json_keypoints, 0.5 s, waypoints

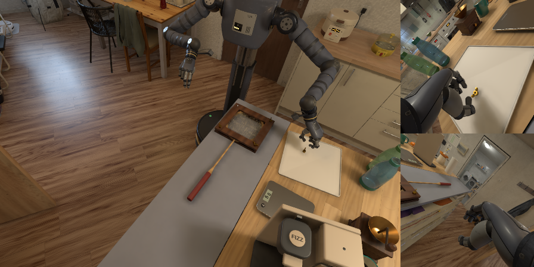R 508 -130 163, 36 10 -93, 90 24 38, 42, tips 15 18 124, 24 75 126, 6 75 126, -10 40 66, -22 39 59. L 483 563 55, 2 1 -100, -46 -89 -2, 12, tips 17 -27 106, 17 -66 108, 6 -44 74, -10 -40 66, -21 -39 59. Base. Camera 1412 364 967, -59 -26 -76, -47 88 7
{"right": {"points": [464.8, -141.9, 274.3, 480.7, -137.4, 151.5, 536.1, -122.7, 174.8], "thumb": [15.1, 18.3, 124.3], "index": [23.8, 74.9, 125.5], "middle": [6.3, 75.5, 125.9], "ring": [-9.9, 39.9, 66.1], "little": [-21.7, 39.4, 59.3]}, "left": {"points": [480.8, 561.0, 175.0, 475.2, 548.1, 54.7, 490.2, 576.9, 55.3], "thumb": [17.1, -27.5, 106.3], "index": [17.4, -66.1, 107.6], "middle": [6.4, -43.9, 74.2], "ring": [-9.7, -40.1, 65.8], "little": [-21.3, -38.7, 59.4]}, "base": [0.0, 0.0, 0.000]}

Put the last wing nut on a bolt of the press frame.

{"right": {"points": [464.1, -141.8, 274.6, 480.3, -137.9, 151.8, 535.6, -122.9, 175.1], "thumb": [15.1, 17.9, 124.3], "index": [23.8, 75.5, 125.5], "ring": [-9.9, 39.9, 66.2], "little": [-21.5, 39.4, 59.3]}, "left": {"points": [484.7, 571.4, 159.0, 481.4, 557.7, 38.7, 490.5, 588.9, 39.3], "thumb": [17.2, -27.4, 106.3], "index": [16.8, -66.5, 107.6], "middle": [6.3, -43.5, 73.9], "ring": [-9.8, -40.1, 65.8], "little": [-21.1, -38.6, 59.3]}, "base": [0.0, 0.3, 0.000]}
